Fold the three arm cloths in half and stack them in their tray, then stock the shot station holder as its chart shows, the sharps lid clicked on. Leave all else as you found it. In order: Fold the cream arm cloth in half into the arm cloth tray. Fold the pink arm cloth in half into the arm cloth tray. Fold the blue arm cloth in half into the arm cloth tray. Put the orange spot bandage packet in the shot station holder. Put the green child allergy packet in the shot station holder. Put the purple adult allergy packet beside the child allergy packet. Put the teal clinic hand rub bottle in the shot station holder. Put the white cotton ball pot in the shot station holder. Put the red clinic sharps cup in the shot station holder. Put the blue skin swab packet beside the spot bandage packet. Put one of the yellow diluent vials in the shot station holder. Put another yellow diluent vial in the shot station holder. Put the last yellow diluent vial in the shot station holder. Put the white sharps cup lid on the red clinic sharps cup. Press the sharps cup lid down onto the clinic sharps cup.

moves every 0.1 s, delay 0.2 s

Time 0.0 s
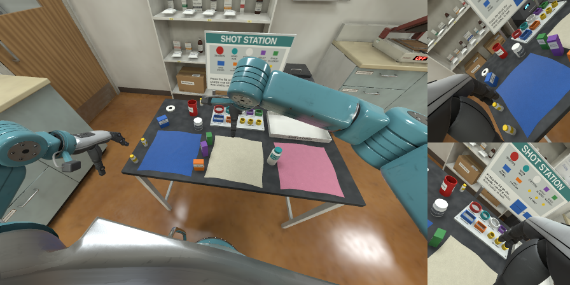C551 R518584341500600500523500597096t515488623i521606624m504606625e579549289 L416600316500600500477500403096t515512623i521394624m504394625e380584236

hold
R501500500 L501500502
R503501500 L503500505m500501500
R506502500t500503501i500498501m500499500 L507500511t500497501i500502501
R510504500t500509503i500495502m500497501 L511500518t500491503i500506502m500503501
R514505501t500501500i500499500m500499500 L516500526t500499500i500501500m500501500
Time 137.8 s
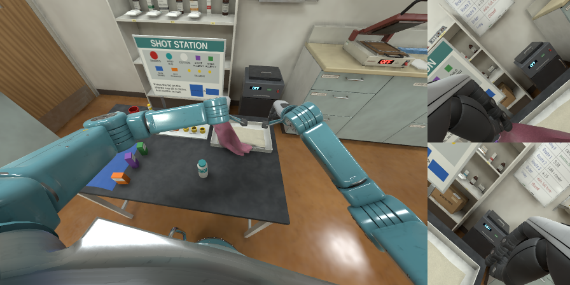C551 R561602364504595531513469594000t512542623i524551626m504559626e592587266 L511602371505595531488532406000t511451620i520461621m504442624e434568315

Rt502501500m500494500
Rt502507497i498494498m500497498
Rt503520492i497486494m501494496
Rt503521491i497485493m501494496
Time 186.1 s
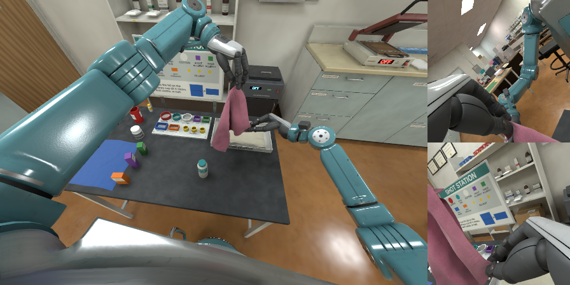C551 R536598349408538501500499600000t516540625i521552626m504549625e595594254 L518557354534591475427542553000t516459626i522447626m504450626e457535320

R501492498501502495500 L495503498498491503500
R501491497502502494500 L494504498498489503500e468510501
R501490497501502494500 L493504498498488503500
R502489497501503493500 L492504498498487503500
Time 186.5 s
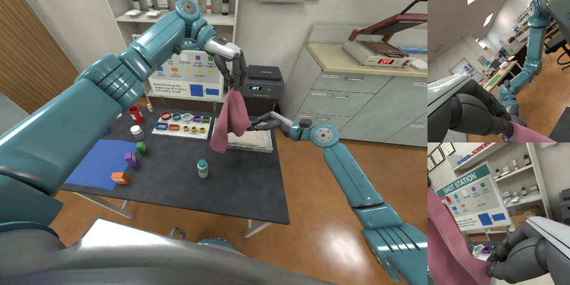C551 R536596348410543503503499600000t516540625i521552626m504549625e597593254 L516558354533591477420540545000t516459626i522447626m504450626e446540321

R502488497501503493500 L492504498497486504500
R502488496501503492500 L492505498497486504500
R501488496501503492500 L493504498497486503500
R502488496501503493500 L493505498497486503500
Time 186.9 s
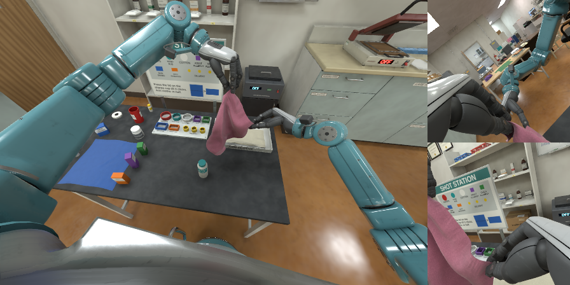C551 R537592347414551507506497600000t516540625i521552626m504549625e600591254 L513559353533592480412538530000t516459626i522447626m504450626e433544321

R502488497501503493500 L492505498497486504500
R502488497502503493500 L492504498498486504500
R501488497502503492500 L493504498498486504500
R501488496501503492500 L493505498497487504500
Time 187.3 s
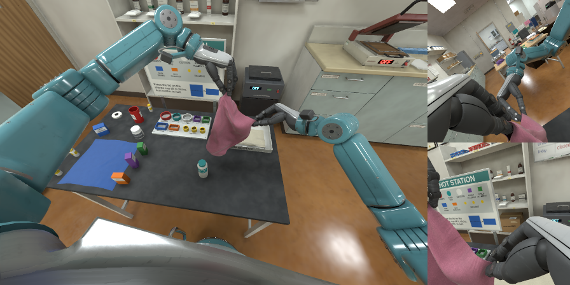C551 R538587345422561512511494599000t516540625i521552626m504549625e603588255 L510562352531593483406533507000t516459626i522447626m504450626e423546319

R501488497501502492500 L493506498497487503500e481494494
R501487497501502492500 L493507498496486502500e482495494
R500486496501503491500 L494507498495486501500
R500485496502503490500 L495509497494487500500
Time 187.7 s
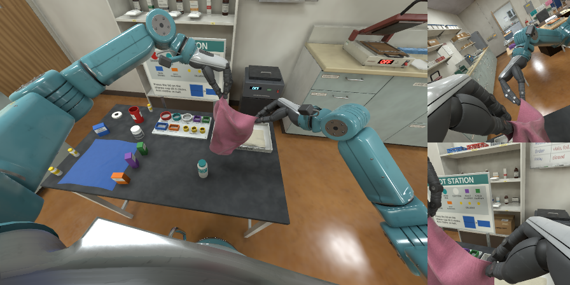C551 R539583344429568516514491599000t516541625i521552626m504549625e604586257 L507564352529594485405528490000t516459626i522447626m504450626e415544316

R499486497502503490500 L496510497494487500500
R499485497502503490500 L496510497494487500500
R498485496501502490500 L496510497494487499500
R498485496501502490500 L495510497494487499500
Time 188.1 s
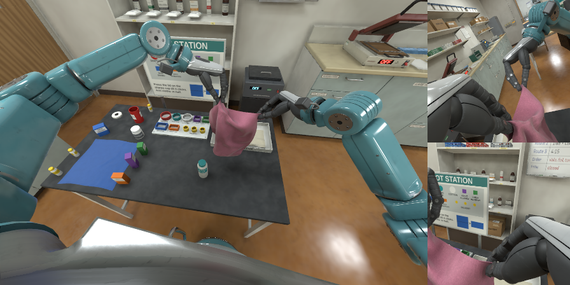C551 R539577343440577521516486598000t516541625i521552626m504549625e604582261 L504567350532594484409525466000t516459626i522447626m504450626e408545314

R498485496502503490500 L495510497493487499500
R499486497502503490500 L496510497493487499500
R499486497501502490500 L496511497494487499500
R498486497501502490500 L496510497494487499500
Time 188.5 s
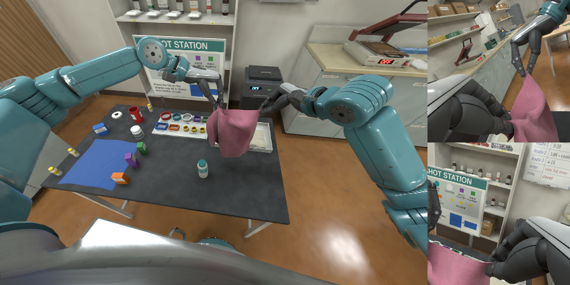C551 R539571342453585525518481597000t516541625i521552626m504549625e603577266 L503571349536592482418522448000t516459626i522447626m504450626e403545311

R498485497502503490500 L498510497493487499500
R497486497501502490500 L501510496493487498500
R497487497501502490500 L505509496492488496500
R496488498501501490500 L507508496492489495500e499502499
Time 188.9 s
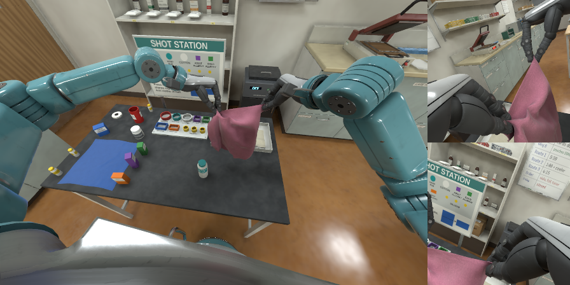C551 R539565340467590529518476595000t516541625i521552626m504549625e601572272 L501576348541589480429517431000t516459626i522447626m504450626e400546309

R496488498501501491500 L508509496492489495500
R496488498501501491500 L509508496492489494500
R496489498501501491500 L510509495492489494500
R496489498501501491500 L510508495492489494500
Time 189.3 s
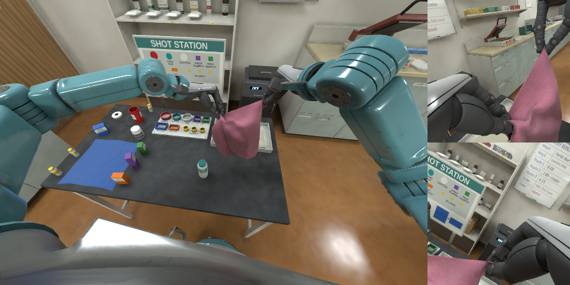C551 R538560339480593531517472595000t516541625i521552626m504549625e598565278 L504579346550584478443513419000t516459626i522447626m504450626e399547308

R496490498501502491500 L509508495492490495500
R497490498501502492500e494484509 L508508496493491495500
R497491499501501493500e496486507 L506507497494492496500
R498492499501500495500e497489505 L505506497495493497500
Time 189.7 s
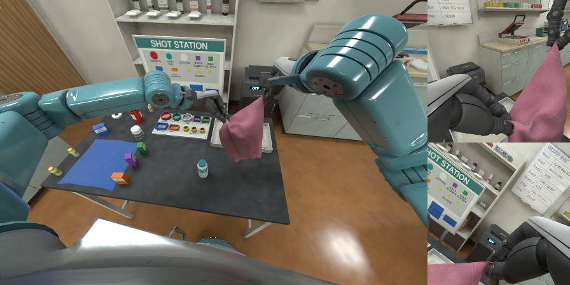C551 R537556339493594533515469594000t515541625i521552626m504549625e595559282 L509582344560577477457507410000t516459626i522447626m504450626e401551308

R498494499501500496500 L504504498496494498500
R498495499500501496500 L504504498497496498500
L503503499498497498500
R500498500500500499500e502492501
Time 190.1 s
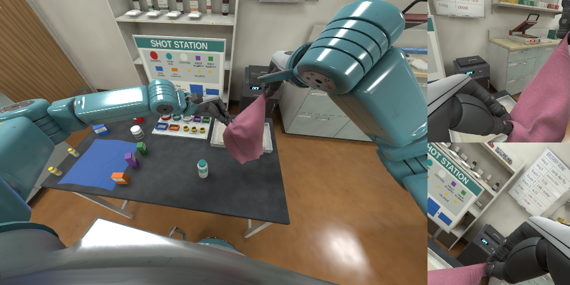C551 R536553338502594534513466593000t515541625i522552626m504549625e593554285 L511584343566572478467502406000t516459626i522447626m504450626e402555308

R500498500
L500501500
R500499500500500500500
hold
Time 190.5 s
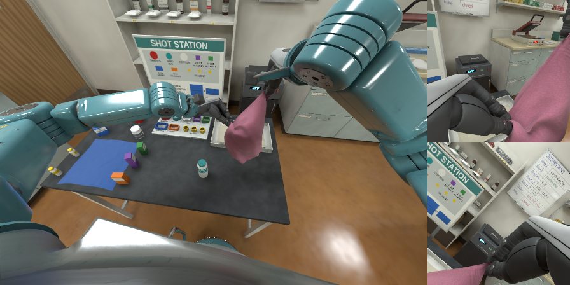C551 R536551338504594534512466593000t515541625i522552626m504549625e593551286 L512585342568570479469501405000t516459626i522447626m504450626e402556308

hold
hold
hold
hold
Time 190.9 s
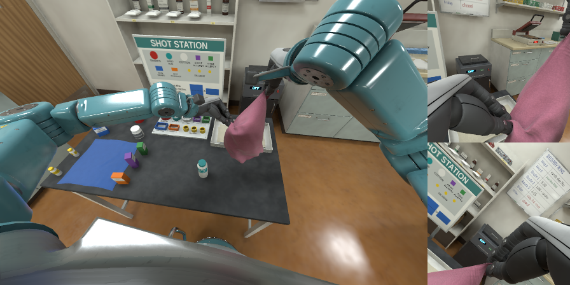C551 R536551338504594534512466593000t515541625i522552626m504549625e593551286 L512585342568570479469501405000t516459626i522447626m504450626e402556308

hold
hold
Lt500488496i498509497m500502498
Lt499502499i499497500m500492500
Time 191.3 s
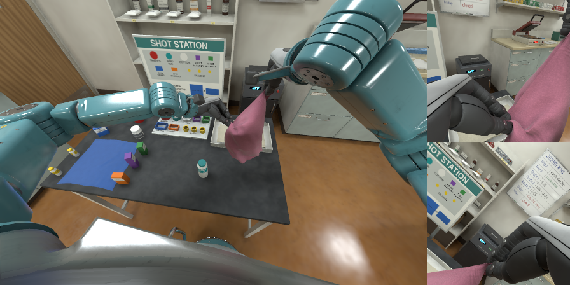C551 R536551338504594534512466593000t515541625i522552626m504549625e593551286 L512585342568570479469501405000t516459626i522447626m504450626e402557308

Lt499514499i499484501m500485500
Lt500517498i499483500m501487499
Li500485499m500488500
Lt500507499i500495498
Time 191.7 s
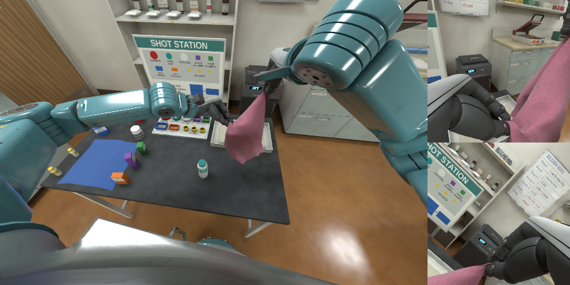C551 R536551338504594534512466593000t515541625i522552626m504549625e593551286 L512585342568570479469501405005t515463625i521442627m504442626e402557308

Lt500502500i500499499m500496500
hold
hold
hold
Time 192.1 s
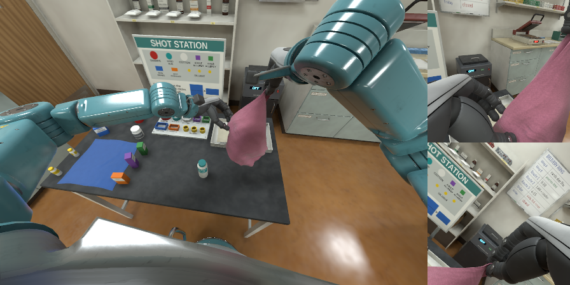C551 R536551338504594534512466593000t515541625i522552626m504549625e593551286 L512585342568570479469501405031t515476624i521430625m504431626e402557308

hold
L496499500499500499500t500501500i500499500m500499500
L491499501499500497500t500503500i500498500m500497500
L485501502498500495500t500505500i500495500m500495500
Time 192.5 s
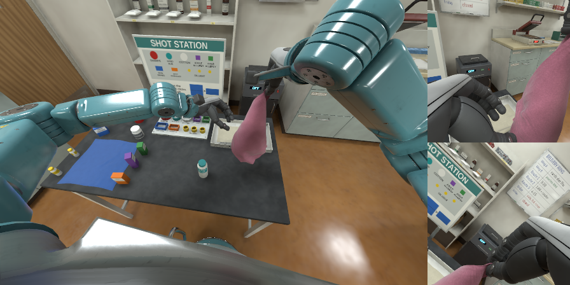C551 R536551338504594534512466593000t515541625i522552626m504549625e593551286 L512585342568570479469501405031t515476624i521430625m504430625e402557308

L481505503497500492500
L480511503497500490500
L481516503496500489500e483502485
L484521502496500488500e487501488
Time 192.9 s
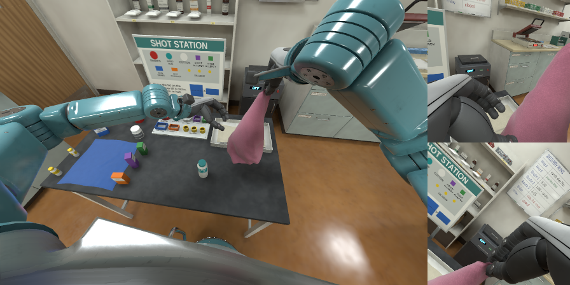C551 R536551338504594534512466593000t515541625i522552626m504549625e593551286 L507585343573565477469500405040t515480624i521426625m504426625e397557304

L487523502496500488500e492501492
L490521501497500490500e496503495
L491517502498499492500
L493513502498500494500
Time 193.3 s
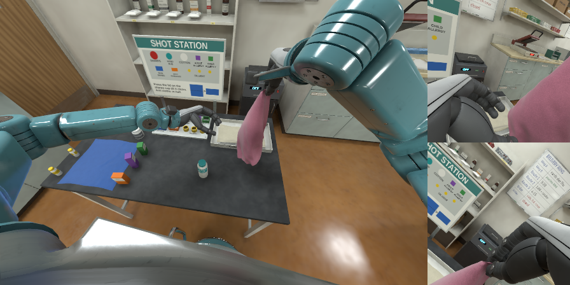C551 R536551338504594534512466593000t515541625i522552626m504549625e593551286 L501593344582550473469500405041t515481624i521425625m504425625e391558299

L495510501498500495500
L497507500
L498503500
hold
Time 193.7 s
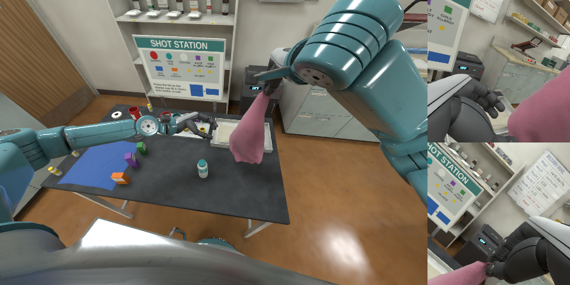C551 R536551338504594534512466593000t515541625i522552626m504549625e593551286 L498598345587541472470500405041t515481624i521425625m504425625e390565295

hold
hold
hold
hold
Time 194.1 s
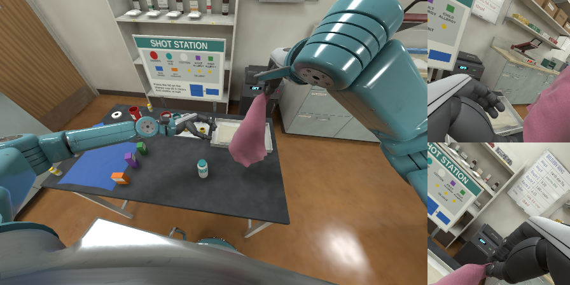C551 R536551338504594534512466593000t515541625i522552626m504549625e593551286 L497599345587541472470500405041t515481624i521425625m504425625e390566294

hold
hold
hold
hold
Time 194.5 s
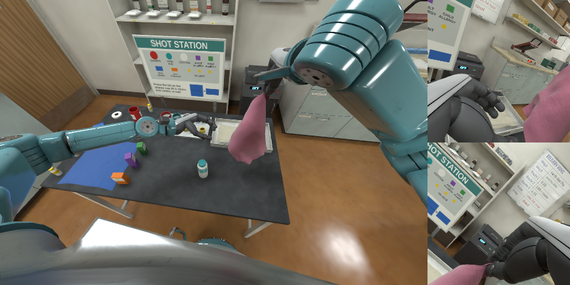C551 R536551338504594534512466593000t515541625i522552626m504549625e593551286 L497599344587541472470500405041t515481624i521425625m504425625e390566294

hold
hold
hold
hold
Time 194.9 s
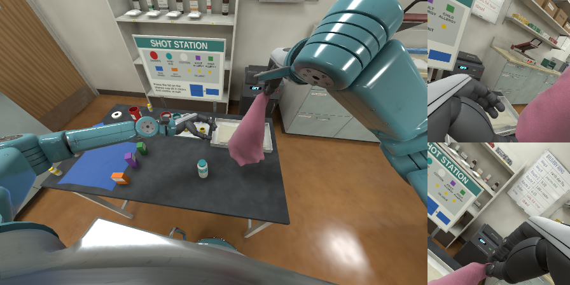C551 R536551338504594534512466593000t515541625i522552626m504549625e593551286 L497599345587541472470500405041t515481624i521425625m504425625e390566294

hold
hold
hold
hold
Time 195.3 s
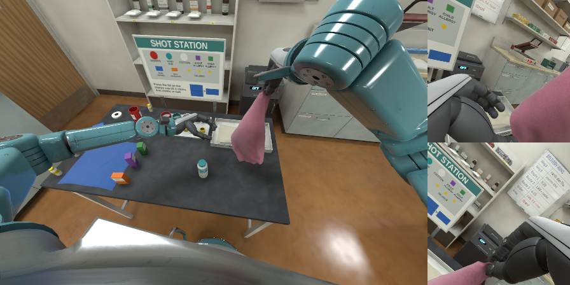C551 R536551338504594534512466593000t515541625i522552626m504549625e593551286 L497599345587541472470500405041t515481624i521425625m504425625e390566294

hold
hold
hold
hold
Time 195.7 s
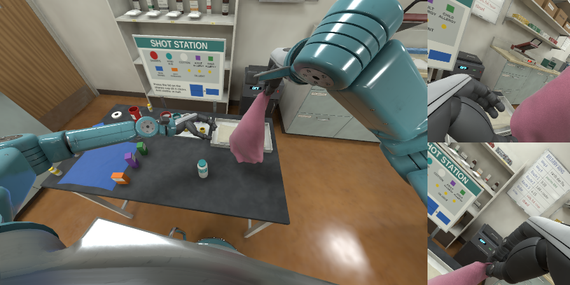C551 R536551338504594534512466593000t515541625i522552626m504549625e593551286 L497599345587541472470500405041t515481624i521425625m504425625e390566294

hold
hold
hold
hold
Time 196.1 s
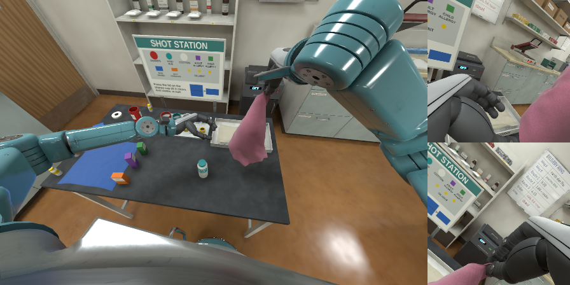C551 R536551338504594534512466593000t515541625i522552626m504549625e593551286 L497599344587541472470500405041t515481624i521425625m504425625e390566294

hold
hold
hold
hold
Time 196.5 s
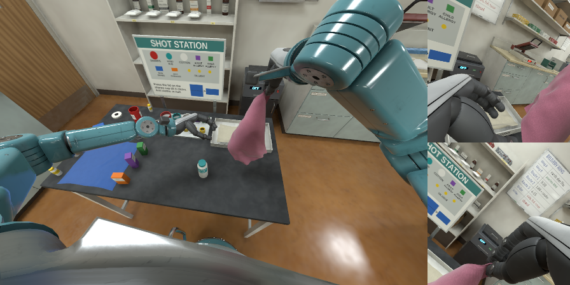C551 R536551338504594534512466593000t515541625i522552626m504549625e593551286 L497599344587541472470500405041t515481624i521425625m504425625e390566294

hold
hold
hold
hold
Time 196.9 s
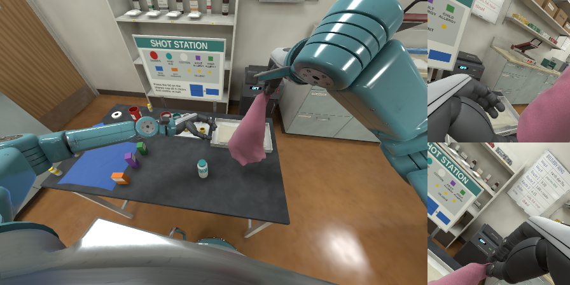C551 R536551338504594534512466593000t515541625i522552626m504549625e593551286 L497599344587541472470500405041t515481624i521425625m504425625e390566294

hold
hold
hold
hold
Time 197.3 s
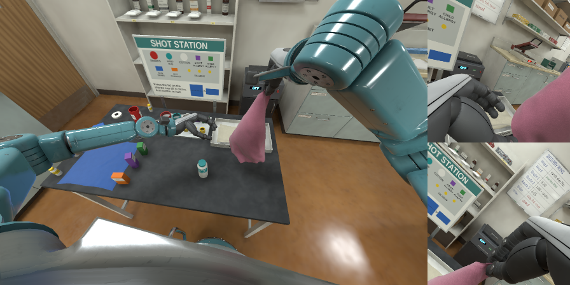C551 R536551338504594534512466593000t515541625i522552626m504549625e593551286 L497599344587541472470500405041t515481624i521425625m504425625e390566294

hold
hold
hold
hold
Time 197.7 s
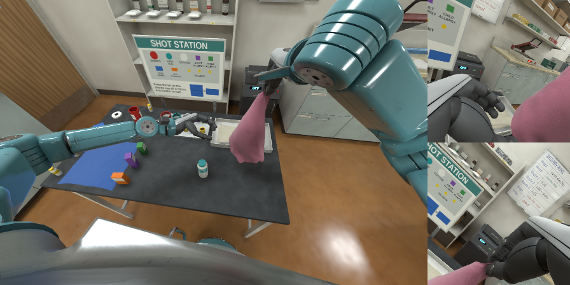C551 R536551338504594534512466593000t515541625i522552626m504549625e593551286 L497599344587541472470500405041t515481624i521425625m504425625e390566294

hold
hold
hold
hold
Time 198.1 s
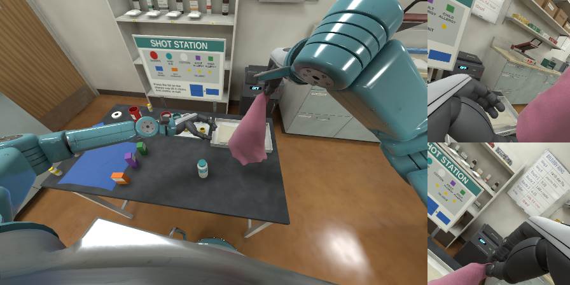C551 R536551338504594534512466593000t515541625i522552626m504549625e593551286 L497599344587541472470500405041t515481624i521425625m504425625e390566294

hold
hold
hold
hold
